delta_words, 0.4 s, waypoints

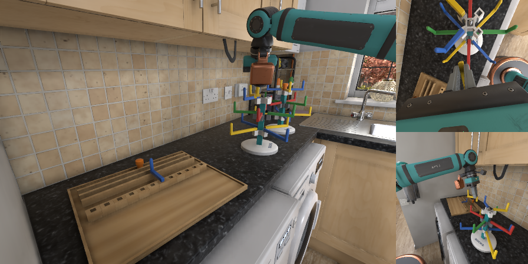R 225 74 739, 6 96 29, 98 0 -21, 11. Base. Camera 363, -1 31 95, 100 2 0

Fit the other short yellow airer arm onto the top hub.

R right 72 up 29 away 53 tipnear 5 ccw 29 close 11 B500500500
